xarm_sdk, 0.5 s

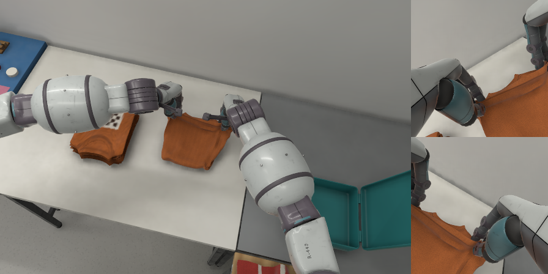R 859 -406 100, -2 10 -99, 100 -2 -2, 0, tips 20 45 154, 33 63 155, 6 61 154. L 864 -232 102, -4 -11 -99, -99 13 2, 0, tips 23 -52 151, 29 -72 154, 6 -69 153. Base. Camera 311 -360 986, 48 1 -88, 15 -99 7
right.set_servo_cartesian([859.2, -406.4, 100.0, -178.7, -5.9, 88.7])
right.set_gripper_position(0)
right.move_thumb(20.0, 45.2, 153.6)
right.move_index(32.7, 62.6, 154.8)
right.move_middle(6.3, 60.9, 154.3)
left.set_servo_cartesian([863.7, -232.1, 102.2, 178.7, -6.3, -97.5])
left.set_gripper_position(0)
left.move_thumb(22.6, -52.4, 150.5)
left.move_index(29.2, -72.1, 154.0)
left.move_middle(5.7, -69.5, 152.6)
base.move(0.0, 0.0, 0.0)

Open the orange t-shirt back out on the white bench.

right.set_servo_cartesian([846.5, -406.3, 113.4, -178.9, -5.9, 88.8])
right.move_thumb(24.7, 74.1, 142.3)
right.move_index(29.0, 46.9, 147.6)
right.move_middle(6.7, 51.9, 149.2)
left.set_servo_cartesian([850.0, -231.8, 116.1, 179.2, -6.3, -97.6])
left.move_thumb(23.9, -69.6, 143.4)
left.move_index(29.0, -56.1, 148.0)
left.move_middle(6.2, -66.4, 151.1)
base.move(0.0, -0.1, 0.0)
